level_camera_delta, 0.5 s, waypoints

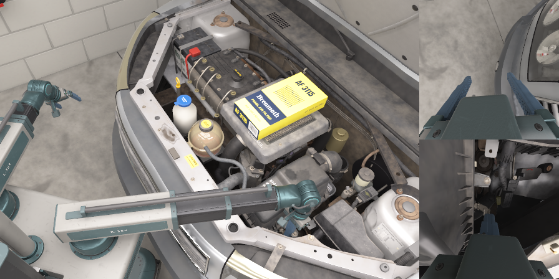R 297 1181 465, -8 99 -14, 53 -8 -85, 0. L -587 1151 1040, 7 86 50, 93 -24 28, 80. Camera 2014, 2 80 59, 100 -2 0

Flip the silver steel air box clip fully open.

R498509503500500500501 L500509500500500500500
